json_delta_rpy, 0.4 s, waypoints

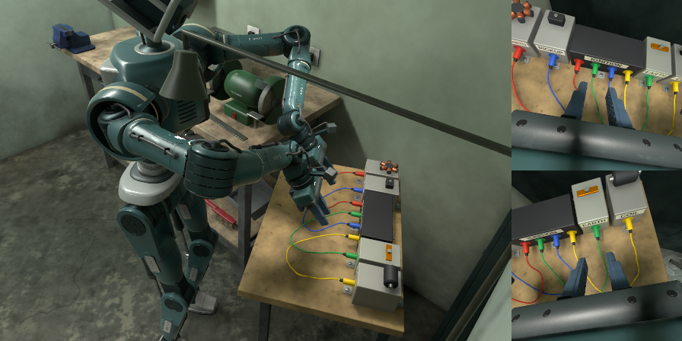R 523 -129 168, 55 0 -84, -1 -100 -1, 30. L 527 41 167, 66 -2 -75, -3 -100 0, 30. Base. Camera 510 -882 897, -18 76 -62, 97 25 3

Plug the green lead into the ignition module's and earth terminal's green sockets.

{"right": {"position": {"x": -1.1, "y": 0.6, "z": 1.7}, "rotation": {"roll": -0.1, "pitch": 0.4, "yaw": 0.0}}, "left": {"position": {"x": -1.4, "y": 0.1, "z": 2.1}, "rotation": {"roll": 0.0, "pitch": 0.0, "yaw": 0.1}}, "base": {"forward": 0.2, "left": 0.0, "turn_left": 0.0}}
